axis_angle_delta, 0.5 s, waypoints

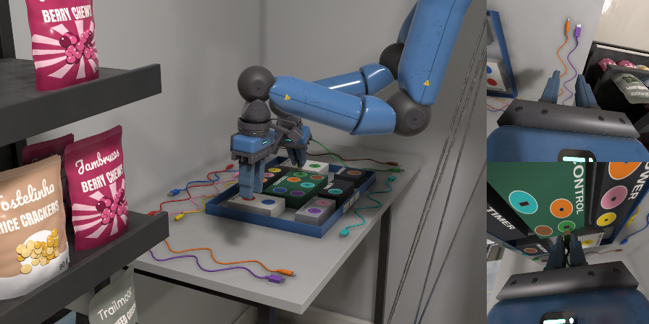R 491 -92 889, -4 -50 -87, 100 -8 0, 14. L 428 406 989, 5 2 -100, 9 100 3, 32. Base. Camera -52 1526 1468, 38 -86 -33, -92 -40 -1

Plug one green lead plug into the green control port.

right position: 0.0 0.0 -1.8; rotation: 0.50 -0.50 0.71 0.6; gripper: 0.0
left position: 0.0 0.0 0.0
